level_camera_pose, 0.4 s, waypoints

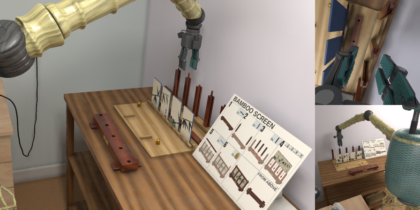R 203 596 1716, -1 100 -1, 91 1 40, 46. Base. Camera 849, 4 43 90, 99 -10 0
R551649679499600499591501540046 B500500500

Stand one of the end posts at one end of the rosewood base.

R554653682500600500591500540046
